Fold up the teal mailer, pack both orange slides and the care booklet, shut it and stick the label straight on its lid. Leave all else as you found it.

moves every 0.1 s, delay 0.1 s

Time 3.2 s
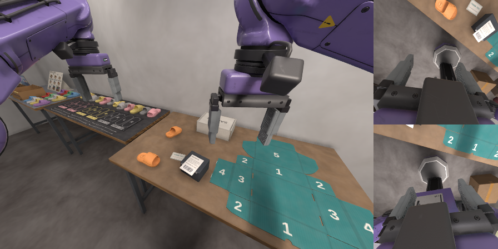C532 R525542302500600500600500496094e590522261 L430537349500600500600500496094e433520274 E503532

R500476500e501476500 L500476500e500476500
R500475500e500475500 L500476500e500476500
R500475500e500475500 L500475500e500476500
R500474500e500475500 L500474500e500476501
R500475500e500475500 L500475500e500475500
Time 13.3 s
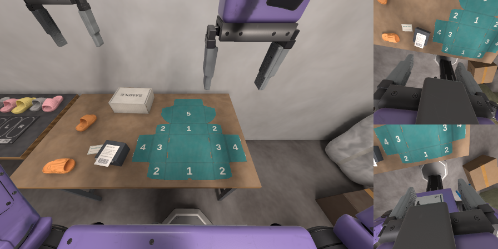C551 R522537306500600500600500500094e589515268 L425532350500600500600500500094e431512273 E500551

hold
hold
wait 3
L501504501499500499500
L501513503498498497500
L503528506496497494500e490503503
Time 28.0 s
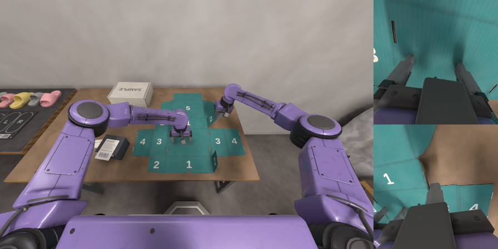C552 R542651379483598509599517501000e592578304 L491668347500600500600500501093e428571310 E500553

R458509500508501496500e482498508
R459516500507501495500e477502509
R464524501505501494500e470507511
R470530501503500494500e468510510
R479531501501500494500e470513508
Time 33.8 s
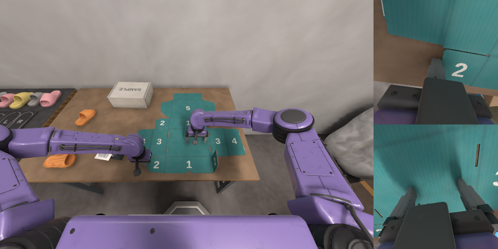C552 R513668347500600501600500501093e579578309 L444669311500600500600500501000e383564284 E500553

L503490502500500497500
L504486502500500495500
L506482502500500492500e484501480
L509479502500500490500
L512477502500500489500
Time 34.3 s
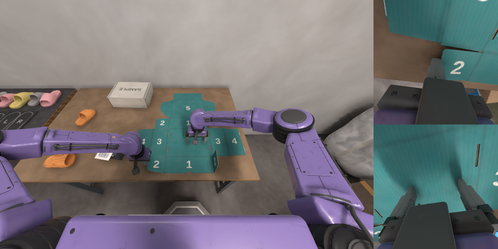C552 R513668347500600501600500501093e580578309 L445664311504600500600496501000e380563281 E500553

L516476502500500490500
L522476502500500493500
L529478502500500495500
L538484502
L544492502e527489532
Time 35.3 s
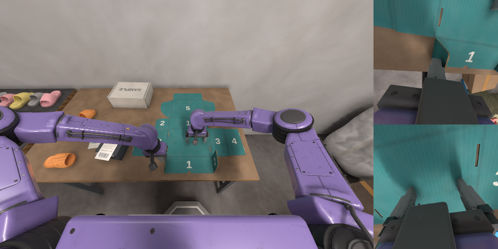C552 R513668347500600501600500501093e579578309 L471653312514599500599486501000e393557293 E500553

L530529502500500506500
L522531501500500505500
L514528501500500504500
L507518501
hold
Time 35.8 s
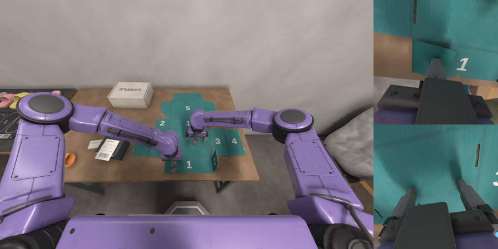C552 R513668347500600501600500501093e579578309 L484664312505600501600495501000e413561305 E500553

L500502502
L498498502
L492481502499500497500e479490490
L483462502500500495500e464483480
L475450502500500493500e450478469
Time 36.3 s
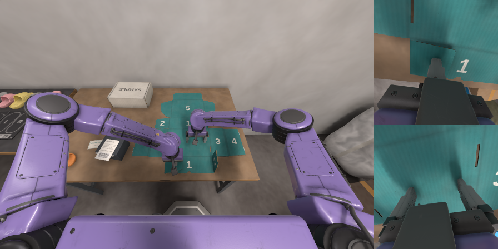C552 R513668346500600501600500501093e579578309 L483662312506600500600494501000e408559303 E500553

L471450503500500494500e449480464
L469457513499500495500e454487464
L468467525499500496500e464496469
L469481539e477501480
L471493549e489506492
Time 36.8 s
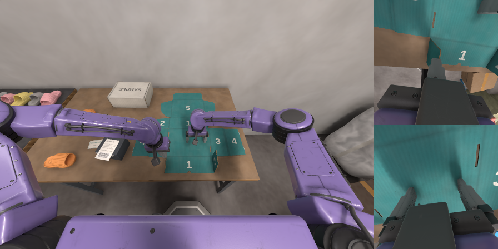C552 R513668347500600501600500501093e579578309 L470642317515599501599485501000e389554288 E500553

L473502556500500502500e500508503
L474508558500500503500e507510510
L476513557500500504500e513511515
L477517556500500505500e517511518
L477519556500500506500e520514520
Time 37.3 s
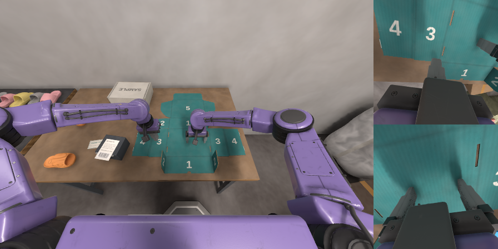C552 R513668347500600501600500501093e579578309 L458643338513599500599487501000e391557291 E500553

L477519556500500506500
L477519557500500505500
L477520557501500505500
L477520557501500505500e531524521
L479519553501500505500e533526519
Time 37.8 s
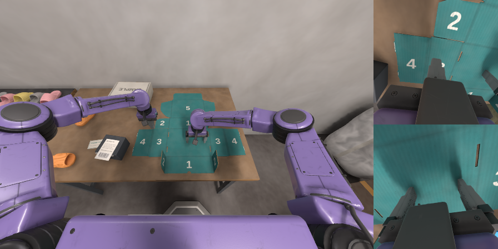C552 R513668347500600501600500501093e579578309 L447652366504600499600496501000e404566302 E500553

L486513537501500504500e524522513
L494507518e513510507
L499503506
hold
L500502502
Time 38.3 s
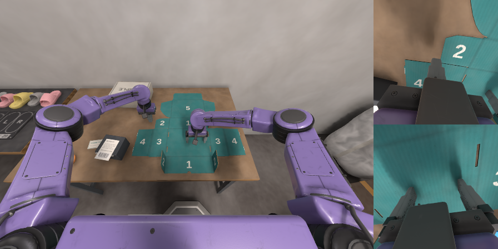C552 R513668347500600501600500501093e579578309 L442656377500600500600500501000e410571305 E500553

L501505502
R501512500 L501520502
L502537502
L501539502
L501529502
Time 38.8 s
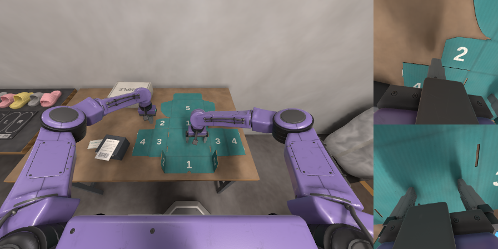C552 R513668347500600501600500501093e579578309 L442662377500600501600500501000e412574306 E500553

L502515502
L504507502
L506503502
L506502502
L505499502
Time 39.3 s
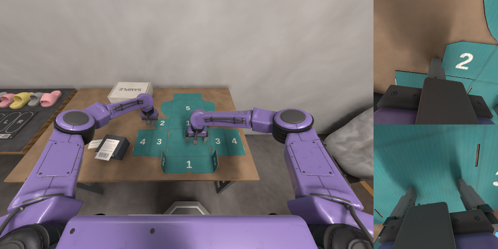C552 R513668347500600501600500501093e579578309 L444669377500600501600500501000e415578307 E500553

L503495502
L503490502499500497500
L504487502499500495500e492497498
L506484502500500492500e487495496
L509481503500500491500e487495495
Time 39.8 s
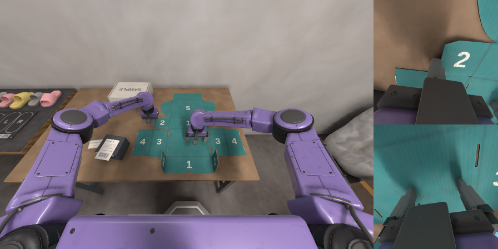C552 R513668347500600501600500501093e579578309 L444666377502600500600498501000e414577307 E500553

L513478503500500489500
L517476503501500489500
L523477503503499492500
L529479503505499496500
L538484503507499498500
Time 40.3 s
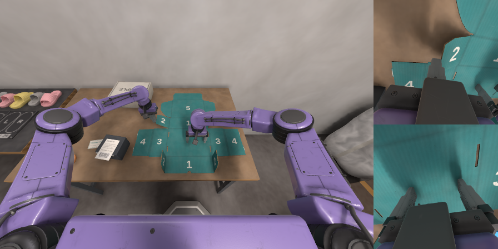C552 R513668347500600501600500501093e580578309 L449656378516599502599484501000e409573305 E500553

R501502503500500500500 L498503503499500500500
hold
L478509502
hold
hold
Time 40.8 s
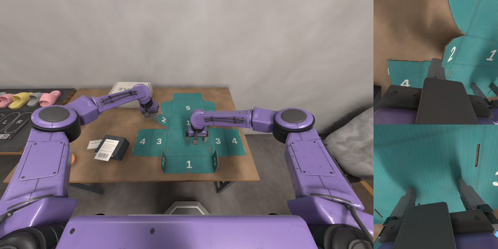C553 R513668346500600500600500501093e580578308 L451654377517599503599483501000e409571304 E500553

R500508499 L498504498
R500513498 L495508498498501500500
R500514498 L494508498
L499504501
L510494502502499500500e497497498
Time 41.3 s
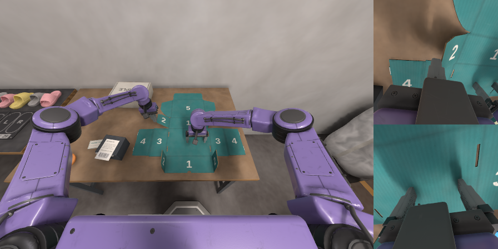C552 R513668347500600501600500501093e579578309 L449656377516599501599484501000e408573305 E500553

L521487502505499500500
L534485503507499499500
L540490504508499500500
L544497503508499501500
L544503502508499502500e519495507
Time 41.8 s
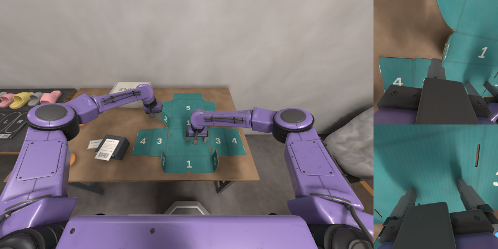C552 R513668347500600501600500501093e579578309 L459650378517598509599483501000e410569305 E500553

L543510501508499504500
L540517501507499505500
L535525501505499506500
L530530502502499506500
L521531502500500506500
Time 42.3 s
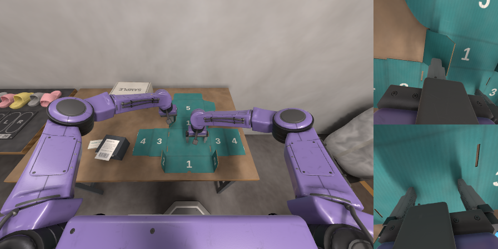C552 R513668347500600501600500501093e579578309 L478655377510597521599490501000e422568309 E500553

L514529502500500505500
L506519502
hold
hold
L499499502
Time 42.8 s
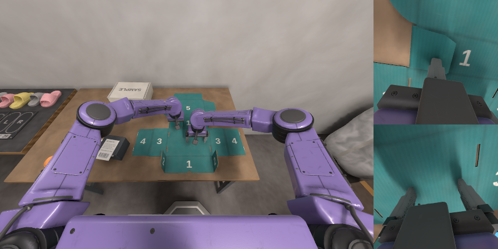C552 R513668347500600501600500501093e579578309 L484665377503598522600496501000e432573311 E500553

L493484502499500498500e484491497
L486467502499500495500e471482495
L478455502499500494500e462476492
L474454503498500494500e463478490
L473458508497501497500
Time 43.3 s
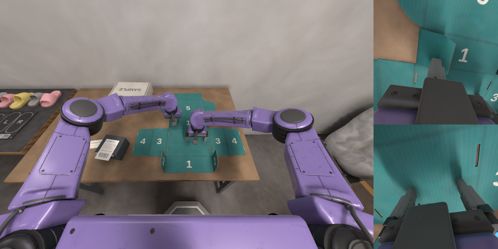C552 R513668347500600501600500501093e579578309 L480655377508597521600492501000e424568309 E500553

L473465517496501500528
L477480532497500507500
L483494543498499512500
L491503534499500511500
L497504518
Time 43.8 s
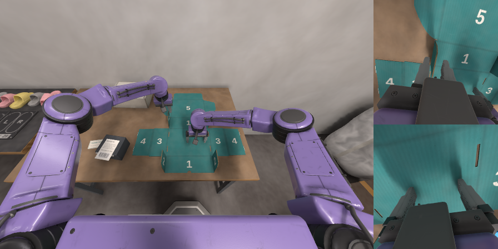C552 R513668347500600501600500501093e579578309 L469641387504598518600495501028e424565309 E500553

hold
hold
hold
hold
hold
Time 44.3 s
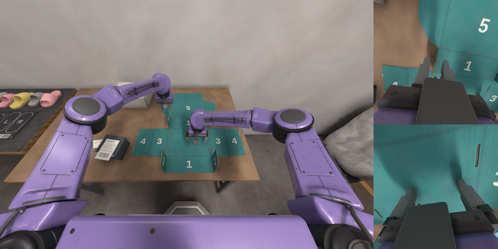C552 R513668347500600501600500501093e579578309 L468642390499598517600501501028e429567310 E500553

hold
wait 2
L500502503
L499503504
hold
L500503503
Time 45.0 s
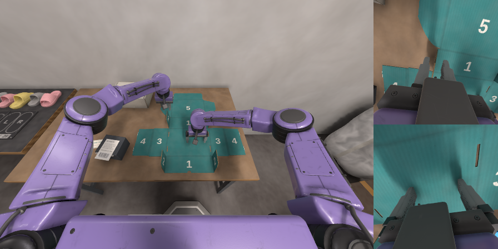C552 R513668347500600501600500501093e579578309 L468642391499598517600501501028e430567310 E500553

hold
hold
hold
L500519503
R501514499 L499535504
Re499506499 L499545504e507528502
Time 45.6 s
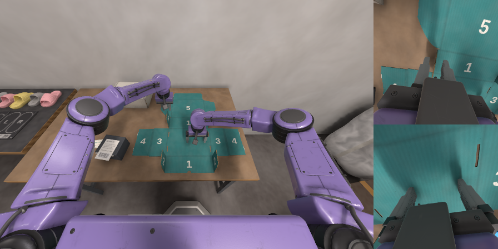C552 R513668347500600501600500501093e579578309 L468645391499598517600501501028e430568311 E500553

R501514500 L499542504
L500538503
L500534502
R502514500 L501523503
L503512502
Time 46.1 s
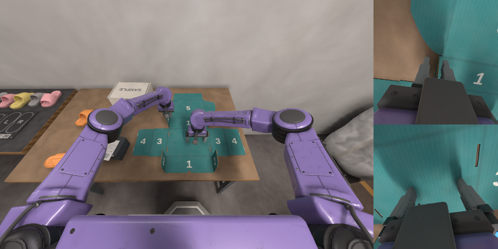C552 R513669347500600501600500501093e579578309 L468663392499598517600501501028e435580311 E500553

L503504503
hold
hold
L501502502500500499496
hold
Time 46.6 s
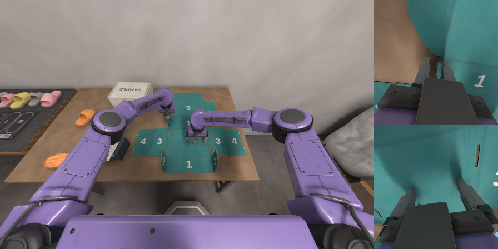C552 R513668347500600501600500501093e579578309 L469664392499598518600500501025e437582311 E500553

hold
hold
L500502502500500501482
hold
hold
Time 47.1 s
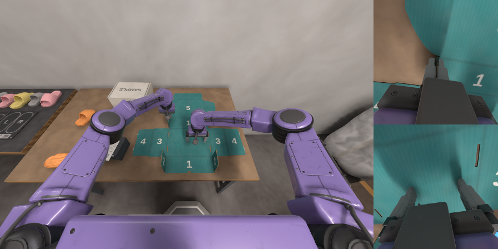C552 R513668347500600501600500501093e579578309 L469664392500598518600500501007e436582311 E500553

hold
L498501501499500500497
L499496495497500500500
L500490487494500501500
L501483477490500501500
L502480470488500501500
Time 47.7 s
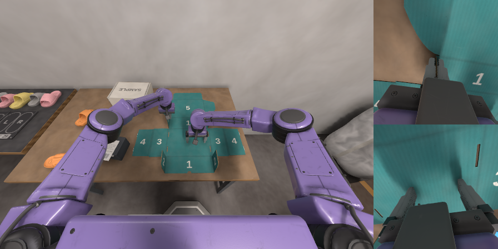C552 R513668347500600500600500502093e579578309 L469662389500599515600500502007e433578311 E500553

L502482464488501500500
L502485462489501500500e476482497
L502490460491502499500
L503495460494502500500
L503501460
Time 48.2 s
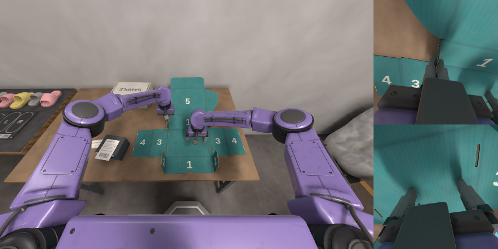C552 R513668347500600500600500502093e579578309 L469655374500600503600500502008e422569309 E500553

L503506460497501501505
L503512462497501500492
L502516466e486496495
L502518469e489502497
L502520475
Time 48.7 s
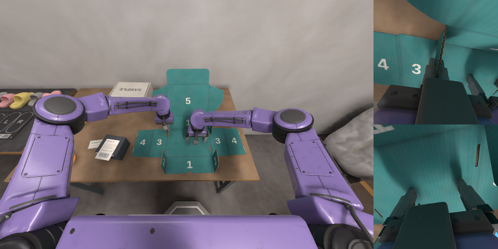C552 R513668347500600500600500502093e579578309 L469657359500600503600500502008e416564307 E500553

L502522483
L502525491
L502528497
L501530501
R502514502 L500526505497502500505
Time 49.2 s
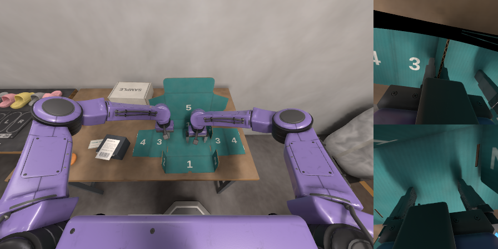C552 R513668348500600501600500502093e579579310 L470664353500600503600500502008e414565308 E500553

L500519505497501500492
L500515504498501500497
L500510504498500500526
hold
hold
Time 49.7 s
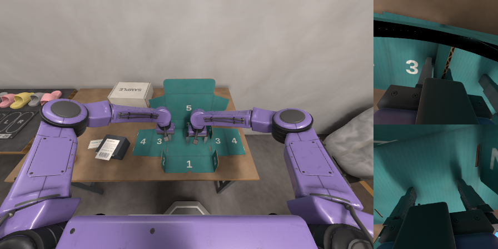C552 R513668348500600501600500501093e579578310 L470668352500600502600500501034e416568308 E500553

hold
L499508504498501500530
hold
hold
hold
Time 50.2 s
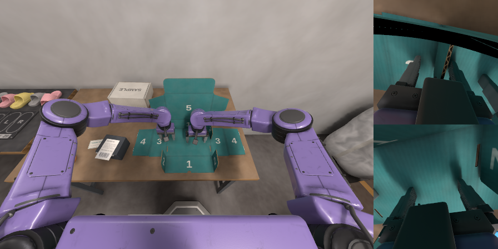C552 R513668348500600501600500501093e579578310 L470668352500600502600500501063e415568308 E500553

L499509503498500501531
L499511503e501509501
R502510502 L498513503
R502492502 L498514503497500500500
R502470502e509484499
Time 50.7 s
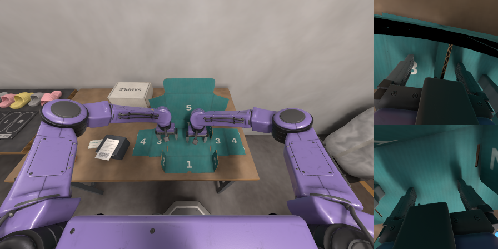C552 R513668348500600501600500501093e579578310 L470668353500600503600500501094e415568308 E500553

R500449503e513472496
R500441502e513469495
R503444496499500500500e514467493
R508450489e518469490
R516468474e527476486
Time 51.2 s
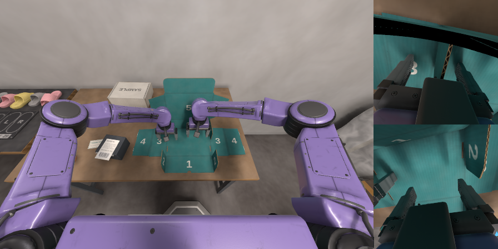C552 R514648346500600501600500501093e584567308 L470668352500600503600500501094e415569308 E500553

R523485461499500500494e534484482
R528497451e539490478
R530501449499500499477e538493476
R529503448e538496474
R528505448498500499460e536499473
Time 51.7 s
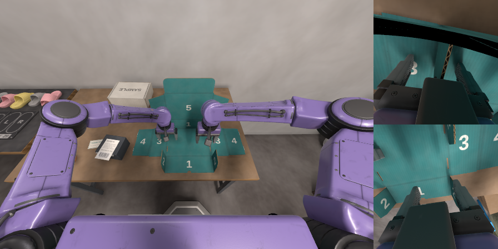C552 R524639328499600502600501501070e599560300 L470668353500600503600500501094e415569308 E500553

R527508448498500500460e534502472
R525510451498500500487e530505473
R516508467
hold
hold
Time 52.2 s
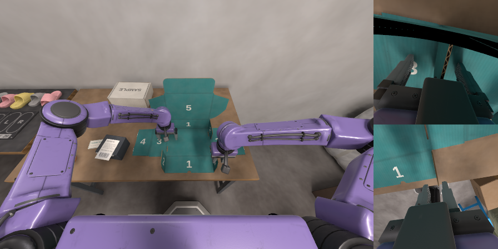C552 R535642305499600501600501501028e613561288 L470668353500600503600500501094e414569308 E500553

R500502503
hold
hold
hold
hold
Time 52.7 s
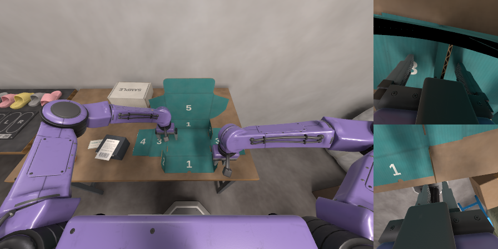C552 R536642304500600500600500501028e614561287 L470668352500600503600500501094e415569308 E500553

hold
hold
R499502506
R499503507
R499503507
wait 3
R500518504
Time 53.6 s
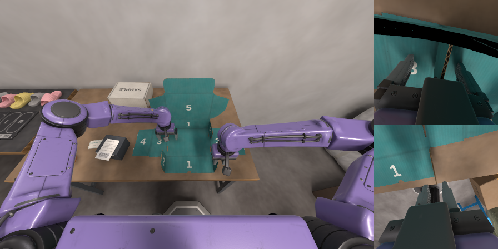C552 R536642305500600500600500501028e613561288 L470668352500600503600500501094e415569308 E500553

R500534504
R500543503e494521510
R500540503500499500500e493523509
R500537503
R500533503500500500497
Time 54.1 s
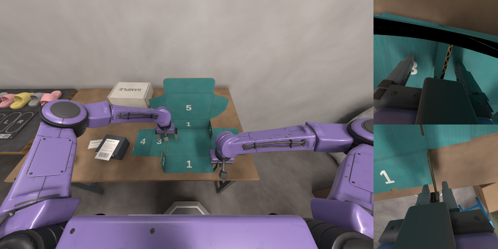C552 R536656305500600500600500501028e612567291 L470668352500600503600500501094e415568308 E500553

R499523503500500500497
R498511503
R498503504
hold
hold
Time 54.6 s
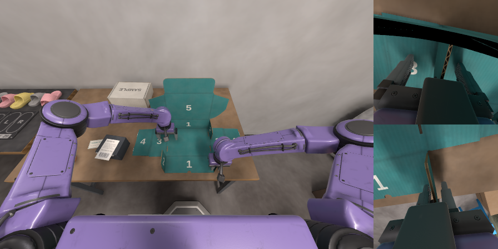C552 R536663305500600501600500502025e610571293 L470668352500600503600500501094e415569308 E500553

hold
hold
R500501503499500500481
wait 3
R501501503
R500495508499500499497
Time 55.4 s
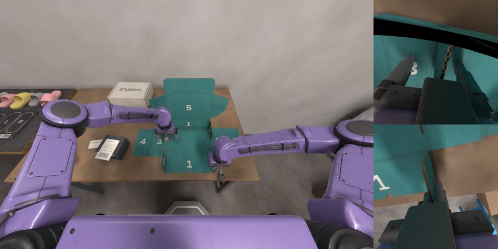C552 R535663305499600500600501501007e610571293 L470668352500600503600500501094e415568308 E500553

R499488516498500499500
R498483525497500499500
R498481533e495493503
R497482538498501500500
R497485542499502501500
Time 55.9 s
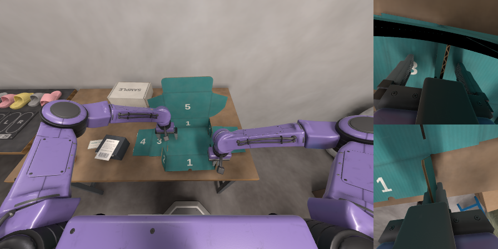C552 R535658311501600496600499503008e608568294 L470668353501600503600499502094e414569308 E500553

R496490544498501501500
R496496544499501501500
R496501543499502501500e486506511
R496507542499502501500e486509511
R496513541498502501500e484512512
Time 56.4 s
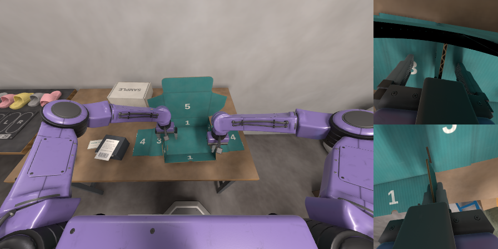C552 R535654329501600491600499503008e602568299 L470668353500600502600500502094e415569308 E500553

R497518538498502501504e483514512
R497521533499502500492e482515512
R497522526e486514509
R498524516500501500500e491514505
R498527509
